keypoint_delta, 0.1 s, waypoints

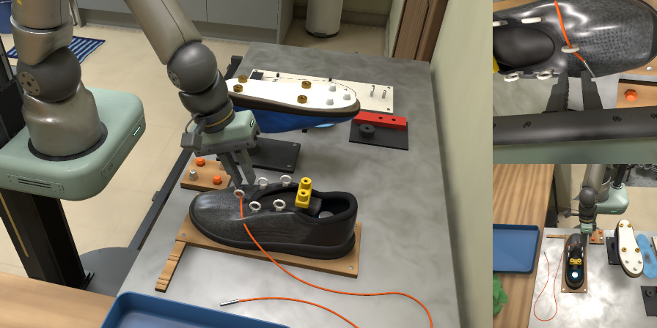R 1 557 635, 36 93 -9, -90 37 22, 16. Camera 649, 1 64 77, 100 -1 0

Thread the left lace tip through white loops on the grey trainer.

R498500502495498479495499479
